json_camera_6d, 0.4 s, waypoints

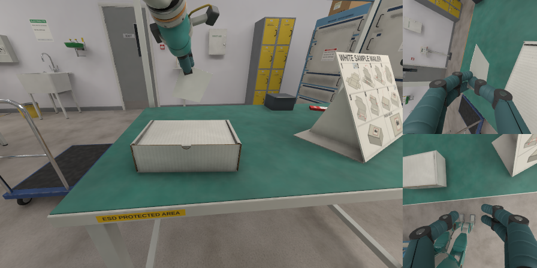R 276 -88 168, -20 75 63, 98 16 12, 40, tips 0 -29 145, 12 29 147, -12 28 147. L -38 -183 388, 10 12 99, 23 96 -14, 0, tips 0 5 145, 12 -3 145, -12 -6 147. Base. Head 0 26. Camera 238, 0 -90 -43
{"right": {"position": [0.276, -0.088, 0.168], "rotation": [0.013, -0.641, 0.768, 0.980, 0.162, 0.119], "gripper": 0.040, "thumb": [0.000, -0.029, 0.145], "index": [0.012, 0.029, 0.147], "middle": [-0.012, 0.028, 0.147]}, "left": {"position": [-0.038, -0.183, 0.388], "rotation": [0.968, -0.242, -0.065, 0.231, 0.963, -0.136], "gripper": 0.000, "thumb": [0.000, 0.005, 0.145], "index": [0.012, -0.003, 0.145], "middle": [-0.012, -0.006, 0.147]}, "base": [0.000, 0.000, 0.000], "head": [-0.001, 0.450]}

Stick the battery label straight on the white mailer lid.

{"right": {"position": [0.254, -0.094, 0.198], "rotation": [0.011, -0.634, 0.774, 0.974, 0.183, 0.136], "gripper": 0.041, "thumb": [0.000, -0.029, 0.145], "index": [0.012, 0.028, 0.147], "middle": [-0.012, 0.028, 0.147]}, "left": {"position": [-0.044, -0.166, 0.373], "rotation": [0.963, -0.174, -0.203, 0.142, 0.976, -0.163], "gripper": 0.000, "thumb": [0.000, -0.004, 0.140], "index": [0.012, 0.004, 0.142], "middle": [-0.012, 0.001, 0.143]}, "base": [0.000, 0.000, 0.000], "head": [-0.002, 0.450]}
